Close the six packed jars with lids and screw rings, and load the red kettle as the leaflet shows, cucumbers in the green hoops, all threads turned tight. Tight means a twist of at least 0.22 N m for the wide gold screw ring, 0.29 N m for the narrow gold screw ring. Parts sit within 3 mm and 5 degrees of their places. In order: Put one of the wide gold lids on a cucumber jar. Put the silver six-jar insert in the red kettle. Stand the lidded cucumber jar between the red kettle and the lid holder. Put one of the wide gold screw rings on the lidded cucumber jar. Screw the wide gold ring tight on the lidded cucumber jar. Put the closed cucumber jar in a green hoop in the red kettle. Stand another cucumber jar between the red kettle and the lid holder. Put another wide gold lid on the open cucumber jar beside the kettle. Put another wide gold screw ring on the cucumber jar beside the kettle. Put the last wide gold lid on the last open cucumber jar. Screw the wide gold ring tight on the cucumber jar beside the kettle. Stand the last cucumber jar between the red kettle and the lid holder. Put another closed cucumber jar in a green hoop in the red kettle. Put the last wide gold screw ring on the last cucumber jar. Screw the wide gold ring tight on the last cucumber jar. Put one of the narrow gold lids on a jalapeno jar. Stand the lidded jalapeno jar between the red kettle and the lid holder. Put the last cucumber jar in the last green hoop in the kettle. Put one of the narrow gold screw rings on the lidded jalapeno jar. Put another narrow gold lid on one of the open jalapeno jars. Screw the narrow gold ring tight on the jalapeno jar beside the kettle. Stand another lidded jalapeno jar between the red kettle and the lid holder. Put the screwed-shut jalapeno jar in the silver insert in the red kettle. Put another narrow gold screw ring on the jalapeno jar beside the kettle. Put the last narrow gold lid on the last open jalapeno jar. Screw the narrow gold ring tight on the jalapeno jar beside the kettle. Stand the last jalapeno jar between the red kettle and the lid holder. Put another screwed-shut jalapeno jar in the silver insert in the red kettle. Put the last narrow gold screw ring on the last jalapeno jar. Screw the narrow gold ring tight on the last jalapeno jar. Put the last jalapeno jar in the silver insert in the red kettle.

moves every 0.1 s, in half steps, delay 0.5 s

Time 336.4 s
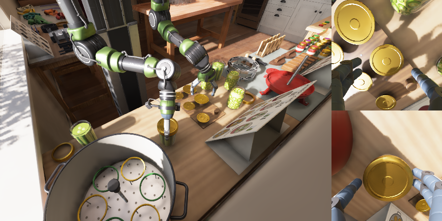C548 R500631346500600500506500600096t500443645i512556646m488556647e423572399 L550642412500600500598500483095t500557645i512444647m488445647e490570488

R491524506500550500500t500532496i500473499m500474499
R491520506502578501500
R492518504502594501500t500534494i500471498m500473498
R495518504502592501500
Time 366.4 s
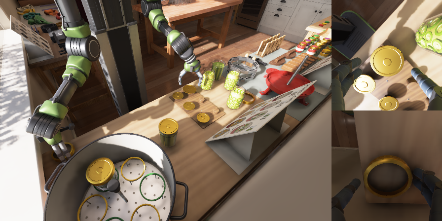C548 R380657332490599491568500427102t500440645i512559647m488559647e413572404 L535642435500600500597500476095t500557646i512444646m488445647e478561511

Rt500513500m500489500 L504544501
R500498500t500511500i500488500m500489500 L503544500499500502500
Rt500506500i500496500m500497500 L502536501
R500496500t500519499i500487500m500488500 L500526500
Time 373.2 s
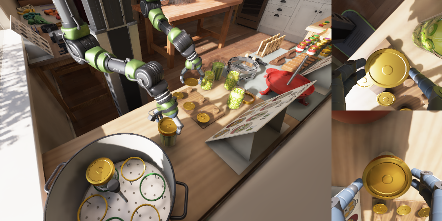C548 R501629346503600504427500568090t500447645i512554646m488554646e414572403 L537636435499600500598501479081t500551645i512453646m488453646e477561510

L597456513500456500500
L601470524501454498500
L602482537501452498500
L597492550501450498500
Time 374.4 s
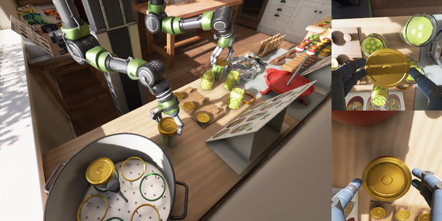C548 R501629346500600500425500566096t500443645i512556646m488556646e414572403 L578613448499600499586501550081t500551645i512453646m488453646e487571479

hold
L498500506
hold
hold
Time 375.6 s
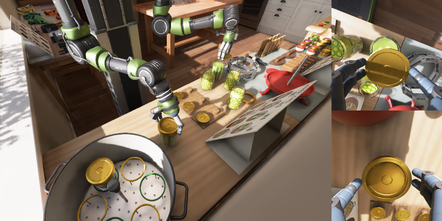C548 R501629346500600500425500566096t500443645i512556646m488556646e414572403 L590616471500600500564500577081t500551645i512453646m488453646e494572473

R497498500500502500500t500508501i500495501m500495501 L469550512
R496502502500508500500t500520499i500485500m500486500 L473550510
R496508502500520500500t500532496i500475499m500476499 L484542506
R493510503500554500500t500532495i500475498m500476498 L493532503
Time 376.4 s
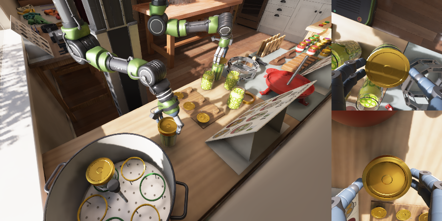C548 R501629346500600500426500568084t500449645i512551647m488550647e414572403 L585626473500600500564500577081t500551645i512453646m488453646e489571473

R496510502499632502500
R496510502499632502500
R496510502500628503500
R496506502500612503500
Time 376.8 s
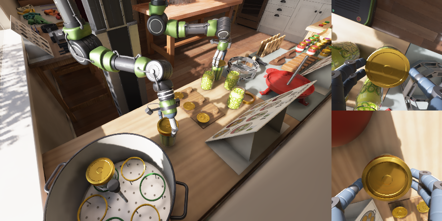C548 R501630346500600501460499592083t500450644i512550646m488549646e417572401 L585629473500600500564500577081t500551645i512453646m488453646e488571474

R499502502500588503500
R499502502500554503500
hold
R497500500500510500500
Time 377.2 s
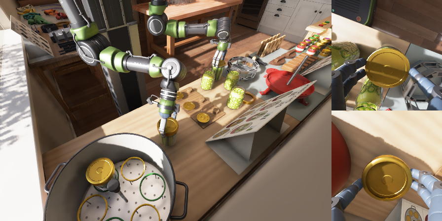C548 R501630346501600500544500590083t500449644i512550646m488549646e428571397 L585630473500600500564500577081t500551645i512453646m488453646e488571474

hold
R497502500
hold
Rt500528497i500478499m500479499 Lm500503500
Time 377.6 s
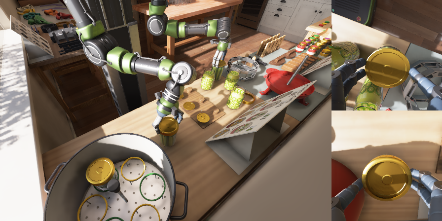C548 R501630346500600500580500560083t500449644i512550646m488549646e436569393 L585630473500600500564500577081t500551645i512453646m488453646e488571474

R499500502t500511500i500492500m500492500 L497500500t500499500i500500501m500501500
R499498502t500499500i500501500m500501500 L497502500t500501500i500499500m500499500
R499498502500492500500t500498500i500502500m500502500 L499512502t500502500i500498500m500498500
R499498502500478500500t500497500i500503500m500503500 L500522503t500504500i500497500m500497500
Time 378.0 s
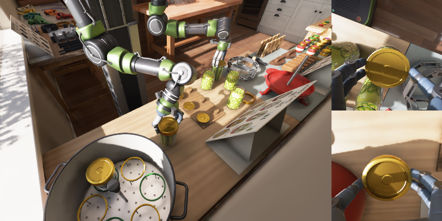C548 R501630346500600500582500557083t500450644i512550646m488549646e437569392 L585630473500600500564500577081t500551645i512453646m488453646e488571474

R499498502500446500500t500497500i500504500m500504500 L501530506t500505500i500495500m500496500
R500498500500412500500t500494500i500505500m500505500 L499532504t500506500i500491500m500491500
R499498502500390500500t500496501i500503500 L498524503t500503500i500493500
R497498500498380499500t500498501i500501500m500502500 Lm500495500
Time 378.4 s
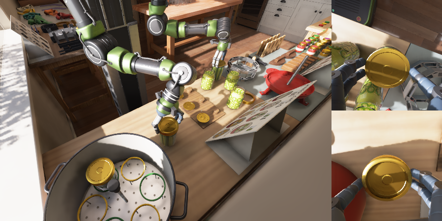C548 R501630346500600500582500557086t500448644i512551646m488551646e437568392 L585630473500600500564500577082t500552645i512452647m488452646e488571474

R497498500498378499500t500501501
R497500500498378499500
R498500499498378499500
R498500499500380497500
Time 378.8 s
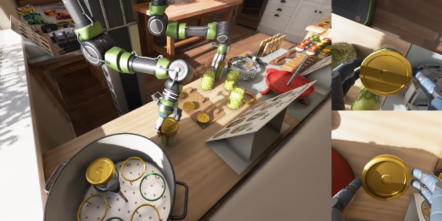C548 R501630346500600501557499582096t500443644i512556646m488555646e433570394 L585635473500600500564500577094t500558645i512446647m488446646e489571473

R500498500500390497500
R500498500498404496500
R498498499498436496500
R498498499500466497500
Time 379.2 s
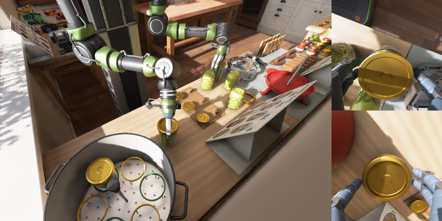C548 R501630346499600501488499599097t500443645i512556646m488556646e422572399 L585636473500600500564500577097t500558645i512443647m488443646e489571473

hold
hold
hold
hold
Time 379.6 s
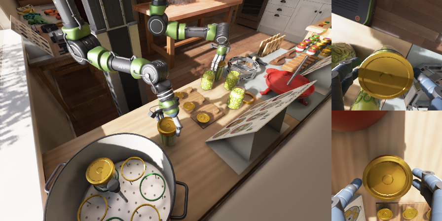C548 R501630346499600500431499572096t500443646i512556646m488556646e415572402 L585636473500600500564500577097t500558645i512443647m488443646e489571473

hold
R496500502
hold
R496500502
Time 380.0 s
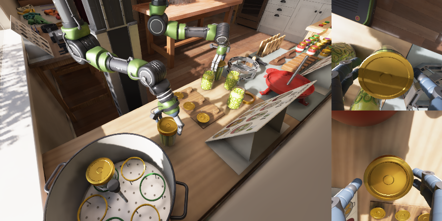C548 R501630346500600500425500566096t500443646i512556646m488556646e414572403 L585636473500600500564500577097t500558645i512443647m488443646e489571473

hold
hold
R497498500t500507500i500491500m500492500 Lt500492500i500507500m500508500
R497496500t500512500i500487500m500487500 Lt500488500i500511500m500513500
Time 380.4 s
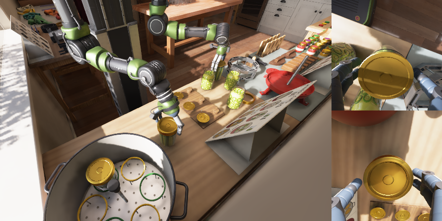C548 R501630346500600500425500566096t500443646i512556646m488556646e414572403 L585636473500600500564500577097t500558645i512443647m488443646e489571473

Rt500512500i500488500m500488500 Lt500488500i500511500m500513500
R497498500500502500500t500504501i500496501m500496501 Lt500488500i500512500m500512500
R497502500500508500500t500516500i500487501m500487501 Lt500495500i500503500m500504500
R497506500500520500500t500529497i500477499m500477499 Lt500483499i500512500m500513500
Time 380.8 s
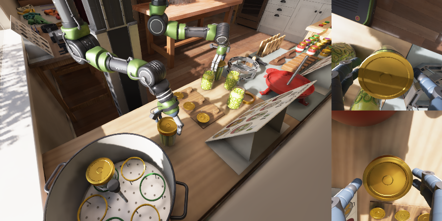C548 R501630346500600500425500566096t500443646i512556646m488556646e414572403 L585636473500600500564500577097t500558645i512443647m488444646e489571473

R496510502500554500500t500532495i500474498m500474498 Lt500471495i500521498m500523498
R495512504500588500500t500533494i500472497m500472497 Lt500467494i500525497m500527497
R495512504499614502500t500533495 Lt500466493i500526496m500528496
R494510501499626502500 Lm500529496
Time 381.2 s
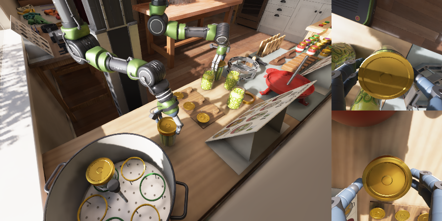C548 R501630346500600500425500566086t500448646i512551646m488551647e414572403 L585636473500600500564500577079t500548645i512453647m488452646e489571473

R494510501499630502500
R496510502499632502500
R496510502499632502500
R496510502499630502500
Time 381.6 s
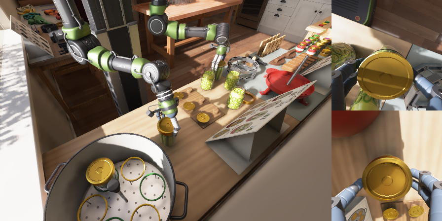C548 R501630346500600501452499588083t500450645i512550646m488550646e415572402 L585636473500600500564500577076t500546645i512453647m488453646e489571473

R497506500499612502500
R497502500500588503500
R498500499500554503500
hold
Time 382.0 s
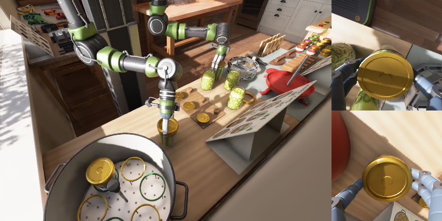C548 R500630346501600501526499597083t500449645i512550646m488550646e424571398 L585636473500600500564500577076t500546645i512453647m488453646e489571473

hold
hold
hold
hold
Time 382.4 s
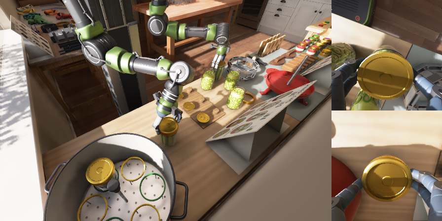C548 R500631346501600500578499563083t500449645i512550646m488550646e435569394 L585636473500600500564500577076t500546645i512453647m488453646e489571473

hold
hold
L498496499
hold
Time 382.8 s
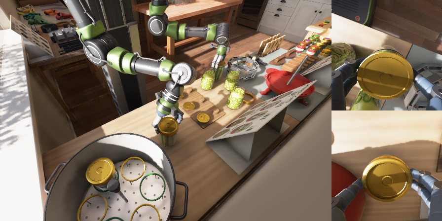C548 R500630346500600500582500557083t500449645i512550646m488550646e437569393 L585636473500600500564500577076t500546645i512453647m488453646e489571473

hold
R497500500t500519499i500485500m500485500 L498482499
R497498500t500502500i500499500m500499500 L498464499
R497498500500492500500t500499500i500501500m500501500 L498432499
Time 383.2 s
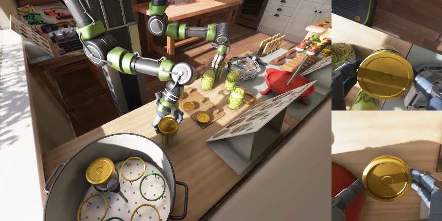C548 R500630346500600500582500557083t500449645i512550646m488550646e437569393 L585636473500600500564500577076t500546645i512453647m488453646e489571473

R497498500500476500500t500498500i500502500m500502500 L497408498
R497498500500442500500t500497500i500503500m500503500 L492386494500504500500
R497498500500410500500t500495500i500506500m500506500 L488382489500506500500
R496498502500388500500i500504500m500504500 L482388480500512500500
